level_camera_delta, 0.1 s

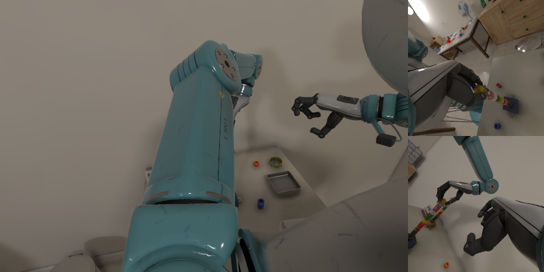R 246 303 489, -47 79 40, -61 -62 50, 30, tips 16 16 107, 16 78 108, 6 43 74. L 38 353 506, 0 100 -1, 58 1 81, 17, tips 18 -30 124, 25 -61 126, 6 -61 125. Base. Camera 635, -5 55 84, 100 9 0

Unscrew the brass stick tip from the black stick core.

R500500500500500500501t500500500i500500500m500500500 L499500499501516500501t500501500i500499500m500499500
